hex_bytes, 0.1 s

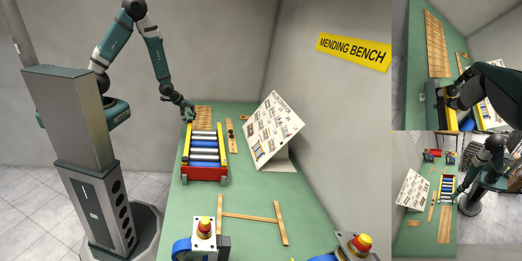R -20 533 999, 19 96 -18, 77 -4 64, 25, tips 15 19 124, 15 74 125, 6 44 74. Base. Camera 654, 1 52 86, 100 -2 0

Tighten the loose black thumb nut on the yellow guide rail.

8008008008017F67F4BCA800800800800800800800800800800800800
